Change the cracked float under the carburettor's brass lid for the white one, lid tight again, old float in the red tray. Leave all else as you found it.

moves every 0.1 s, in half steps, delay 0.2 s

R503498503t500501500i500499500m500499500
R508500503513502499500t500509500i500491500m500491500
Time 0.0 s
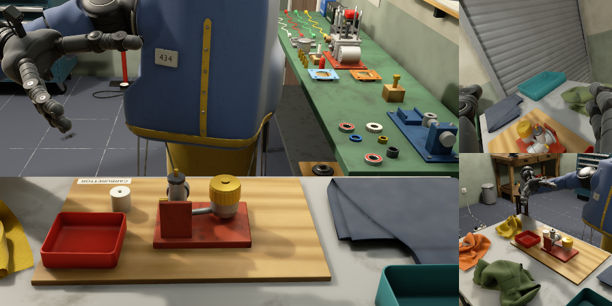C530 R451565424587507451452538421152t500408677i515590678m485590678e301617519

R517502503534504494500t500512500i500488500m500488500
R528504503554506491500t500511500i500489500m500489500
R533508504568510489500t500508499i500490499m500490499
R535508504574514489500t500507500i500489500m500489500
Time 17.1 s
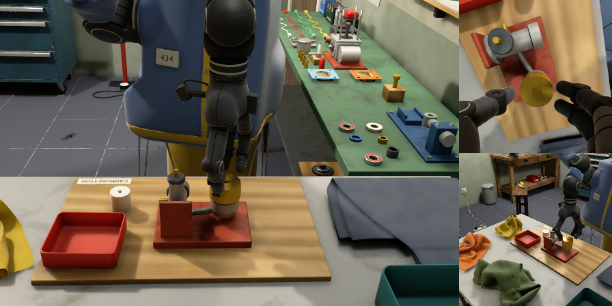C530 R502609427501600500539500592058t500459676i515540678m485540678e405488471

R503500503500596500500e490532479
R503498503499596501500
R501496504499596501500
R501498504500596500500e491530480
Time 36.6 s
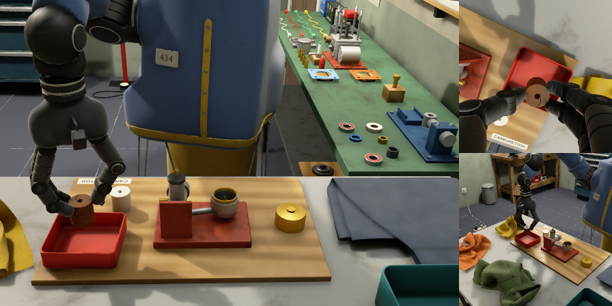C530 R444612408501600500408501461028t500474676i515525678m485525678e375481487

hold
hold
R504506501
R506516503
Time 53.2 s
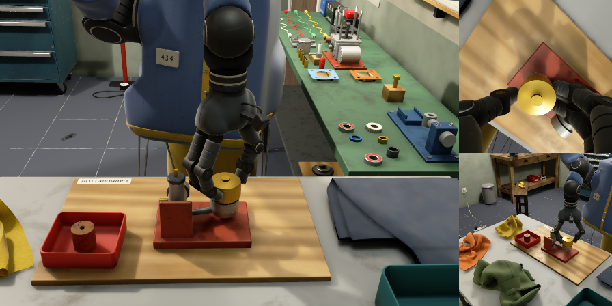C530 R503614428501600499424500435046t500465676i515534678m485534677e411480477

R503500500500514500500t500520494i500484495m500484496
R503500500500532500500
R503500500500552500500
R503500500500572500500
R503500500500586500500
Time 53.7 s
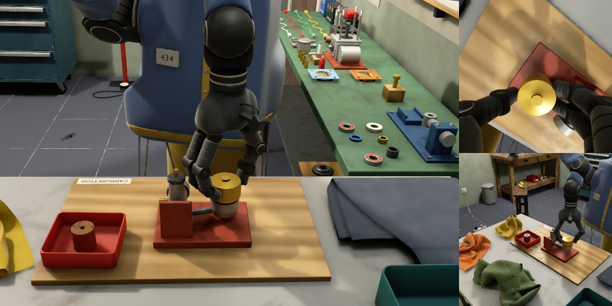C530 R503614428501600499417500444046t500465676i515534678m485534677e411481476

R503500500500596500500t500522494i500483496m500483496e493528476
R501500499499600501500
R501500499499600501500
R501500499500600500500
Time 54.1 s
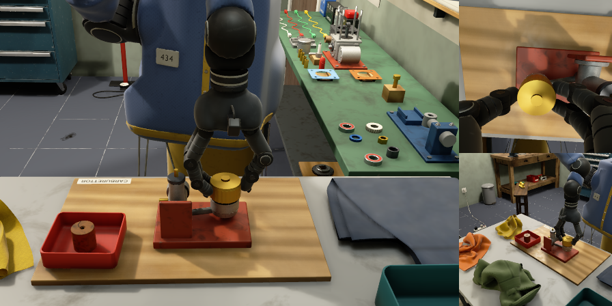C530 R503614427500600498400500504046t500465676i515534678m485534677e408486471

R500500497500600500500e493532476
R499500499499600501500
R499500499499600501500t500520494i500483496m500484496
R499500499500600500500e493534479
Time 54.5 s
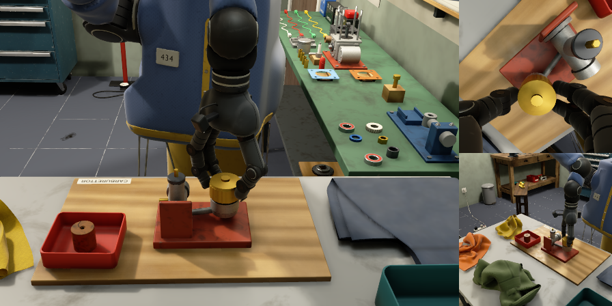C530 R503614427499600499431500573046t500466676i515534678m485534678e406493466

R497500500500596500500
R499500501499596501500
R499500501500596503500e494530480
R499500501501596501500
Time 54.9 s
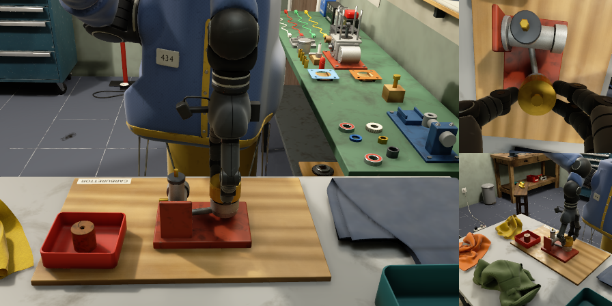C530 R502614427499600500500500600046t500465676i515534678m485534678e403500462

R497500503500596500500e489530483
R497500503499594501500
R499500504499590501500
R499500504500586500500e491524489
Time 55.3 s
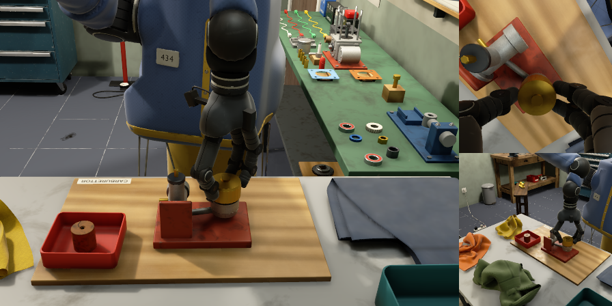C530 R502614427499600502567500574046t500466676i515534678m485535678e401506458

R499500504501584501500e499494504
R499500504501584501500e499492504
R500500506500584500500
R500500506500584500500
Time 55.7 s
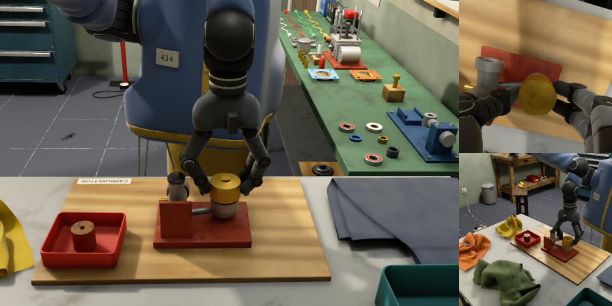C530 R502614427500600502599500515046t500466676i515534678m485535678e399509457

R501500504500584500500e499506499
R501500504501578501500e509462520
R501500504500566503500e517436534
R501500504499546501500t500510497i500491498m500491498e514448531
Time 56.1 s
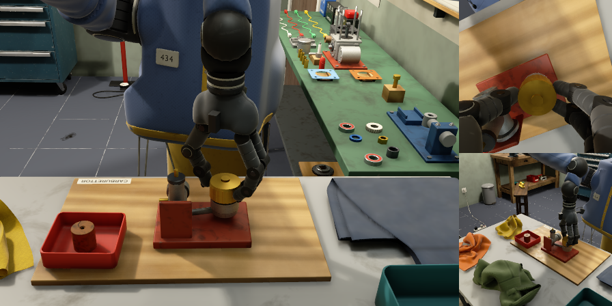C530 R502614428501600502588500453046t500466676i515534678m485535678e397511456

R500498503500520500500t500501500i500500501m500499500
Rt500498500i500502500m500501500
Rt500497500i500502500m500502500
R501492501499490501500t500496500i500503500m500503500
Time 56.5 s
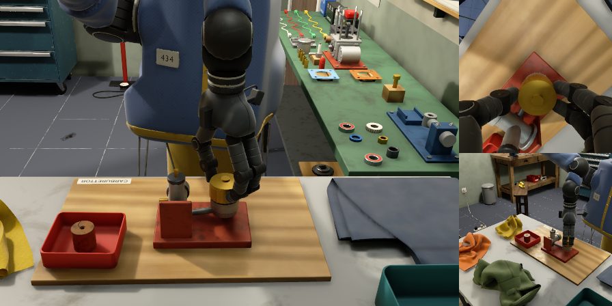C530 R502614428501600501566500425047t500465676i515535678m485536678e400501462

R503480503497474503500i500503500m500503500e513476513
R504474501497450503500e514466520
R503478500499424501500t500498500m500501500e513464524
R501484499500408500500t500498500e511468523
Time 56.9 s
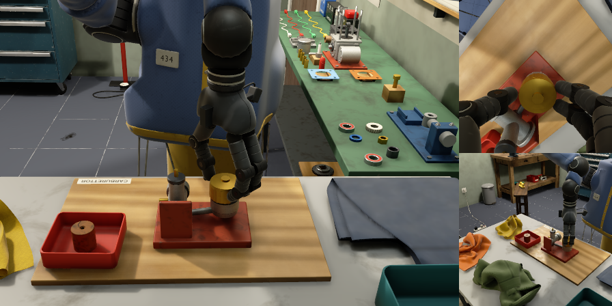C530 R502612428500600501573500431055t500461676i515539678m485539678e401498464

R501490499500404500500e511470520
R501496499500402500500e514472520
R503498500500404500500
R503498500500404500500e517474520
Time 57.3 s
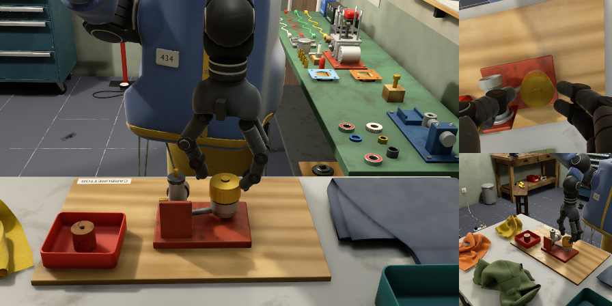C530 R501609427500600500599500490058t500459676i515540678m485540678e404490469

R503498500500404500500
R504498501500404500500e520474523
R503498500500404500500
R503496500500404500500
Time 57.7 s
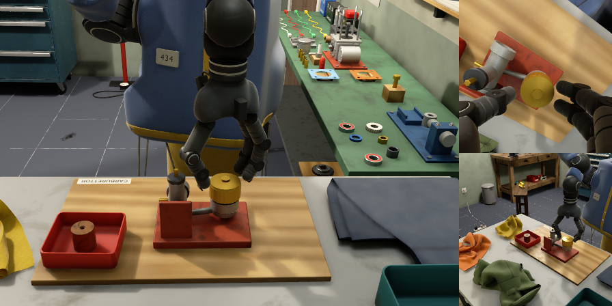C530 R502609427500600500580500560058t500459676i515540678m485540678e408484474

R504498501500402500500e524472524
R504498501500400500500
R506498503500400500500e526472528
R503498503499398499500
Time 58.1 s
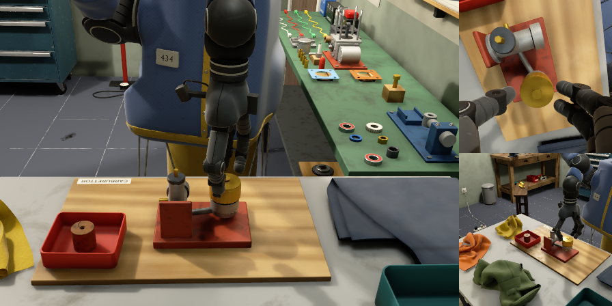C530 R502609427500600501518500598058t500459676i515540678m485540678e413477479

R503498503500398500500e527474527
R503498503500400500500
R504498501500400500500e530476530
R503498503500400500500
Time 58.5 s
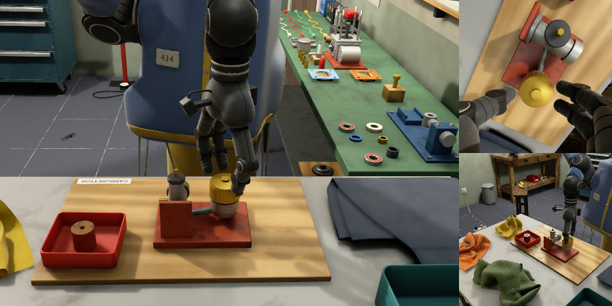C530 R502609427499600500443499582058t500459676i515540678m485540678e419471486

R503496503500398500500e534476531
R503496503501398499500
R501500504501400499500e534480528
R500506503500400500500
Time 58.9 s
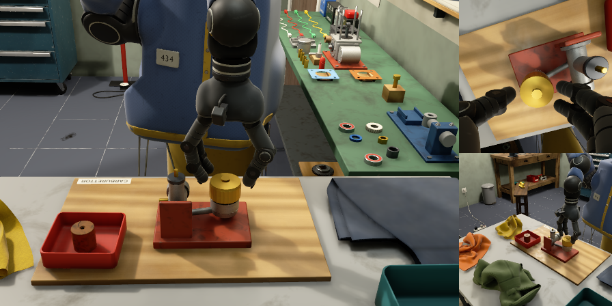C530 R503609427499600500402499519058t500459676i515540678m485540678e427465493

R500512503500402500500t500503500i500496499m500497500
R500520503500422500500t500504500i500494499m500491500e510506493
R500522503499448499500i500495500m500496501e482520470
R500514500499474499500t500504500i500496500m500500501e479518470
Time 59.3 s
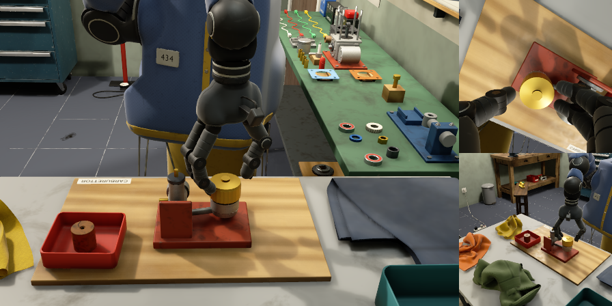C530 R503610428499600500416500445057t500460676i515539678m485539678e436461499

R501504501500492500500t500504500i500501500m500502500e491510486
R503498503500500500500t500503500i500498500m500496499e500504494
Rt500511497i500491498m500489497
R501498501500504500500t500518495i500483496m500483496
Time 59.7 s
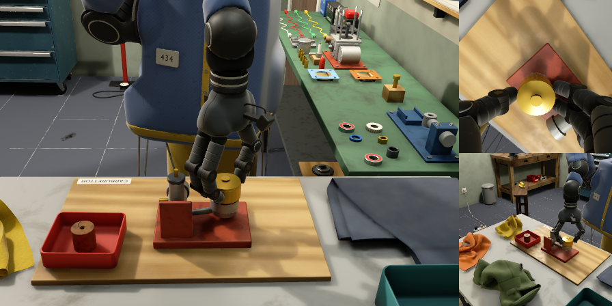C530 R502614428500600500433500426050t500463676i515535678m485536679e433464496

R501498501500518500500t500521493i500482495m500481495e473518473
R501496501500538500500t500522493i500482495m500481495e457528460
R503498500500566500500
R503496500500590500500t500521494i500483496m500482496
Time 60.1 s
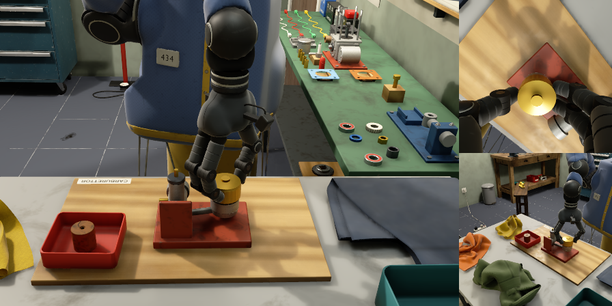C530 R503614428500600500428500430046t500466676i515534678m485534678e431465494

R503496500500598500500
R503498500500598500500e473528468
R503498500500600500500
R503498500499600501500
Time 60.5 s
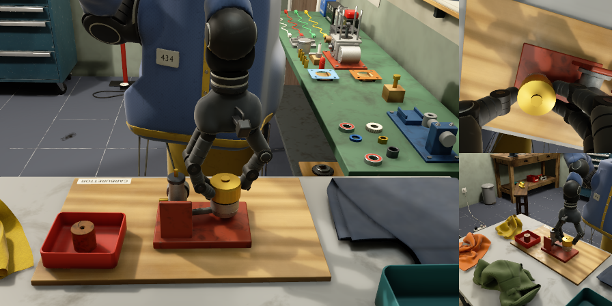C530 R503614427500600500401500484045t500466676i515534678m485534678e422471486

R500498500500598500500t500520494i500484496m500483496e476530468
R500498500500598500500t500519494m500484496
R500498500500600500500i500485496
R500498500500600500500e477534472
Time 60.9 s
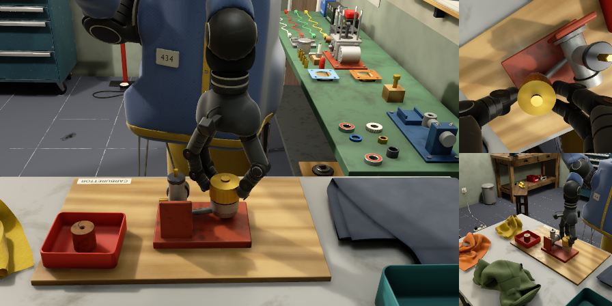C530 R502614427500600500418500557045t500465676i515533678m485533678e415477480

R500498500500598500500
R500498500499600501500
R500498500499600501500e484532473
R499498501500600500500
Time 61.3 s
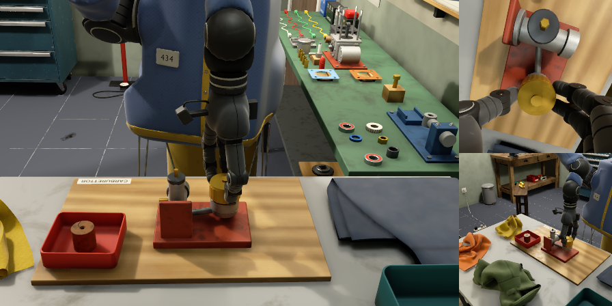C530 R502614427500600500481500598046t500465676i515533678m485534678e409484473

R500498503500596500500e486532477
R500498503501590501500
R500498503500586503500e494518486
R500498503499586501500e497510492
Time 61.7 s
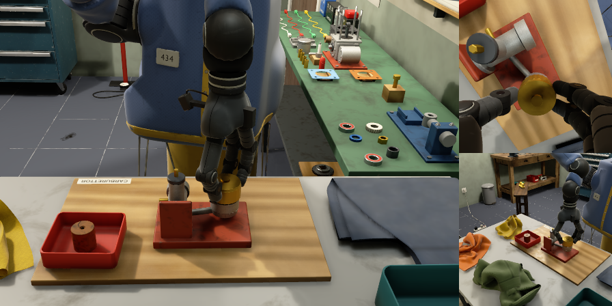C530 R502614427501600500553500584046t500466676i515534678m485534678e405491468

R500498503499590501500
R500498503500594500500e491526483
R500498503500596500500
R501498504500596500500
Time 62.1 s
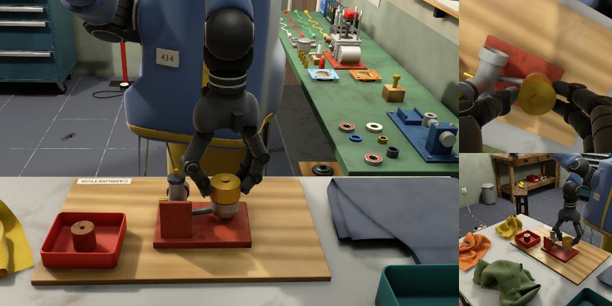C530 R502614427500600500595500532046t500466676i515534678m485534678e403495465

R501498504501594501500e494528483
R501498504501590501500e501514490
R503498503499578501500e504496501
R501498504499558501500t500513496i500488497m500488497e513474516
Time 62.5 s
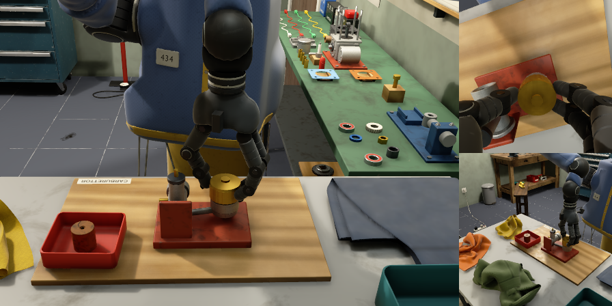C530 R502614428500600500592500461046t500466676i515534678m485534678e400501462

R500496503500530500500t500504499i500497499m500497499e511474517
Rt500499500i500501500m500501500
R501494501t500498500i500502500m500502500
R501492501501496501500t500497500i500503500m500503500
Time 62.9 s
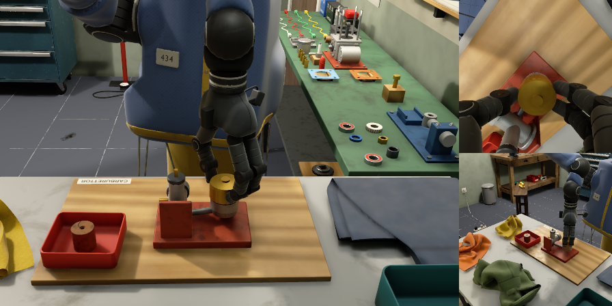C530 R502614428500600500566500425046t500465676i515534678m485535678e402498464

R501486501501480501500t500496500i500504500m500504500
R503480503500460500500m500503500
R501478501500434500500e507472518
R501480501500412500500m500501500e513464524
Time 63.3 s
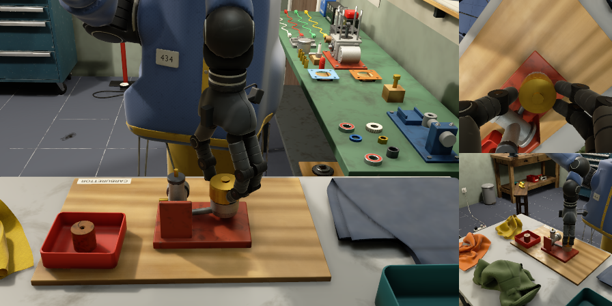C530 R502613428500600501571500429053t500462676i515538678m485538678e402496465

R503488500500404500500t500499500e516468524
R504496499500404500500e516472521
R501498499500404500500t500499501
R501496499500404500500e516474521
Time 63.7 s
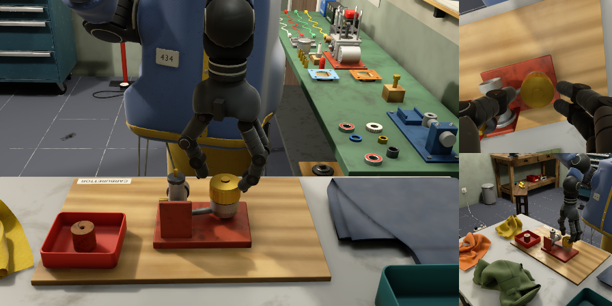C530 R502609428500600500598500483057t500460676i515540678m485540678e405489470

R503498500500404500500
R504498501500404500500e520472523
R504498501500404500500
R504498501500400500500e523472525
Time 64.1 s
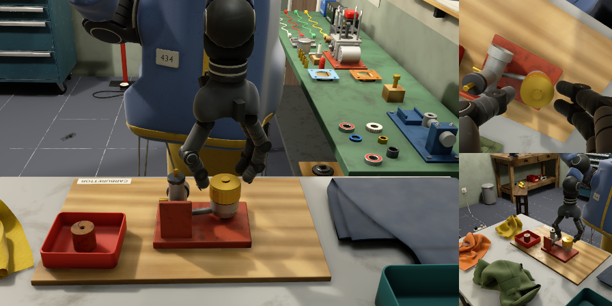C530 R502609427500600501584500554058t500459677i515540678m485540678e409483475

R503498500500398500500
R503498500499400499500e524472527
R504498501499400499500
R503498503500398500500
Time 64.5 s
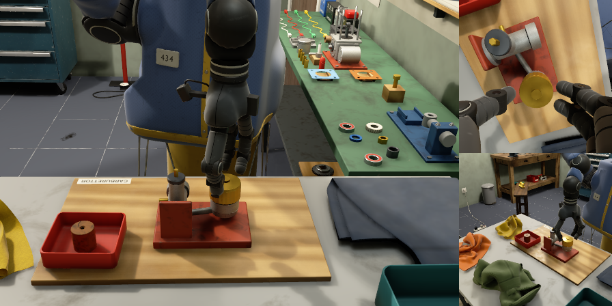C530 R502609427499600500524500597058t500459677i515540678m485540678e414476481

R504498501500398500500e531476528
R504496501500398500500
R504496504500400500500e533476530
R503498503500400500500
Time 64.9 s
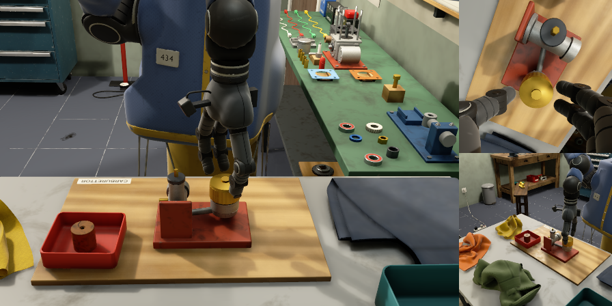C530 R502609427500600500448500586058t500459677i515540678m485540678e421470487

R501498501500398500500e534480528
R503498503500400500500
R501498504500400500500e535482530
R501504504501400499500
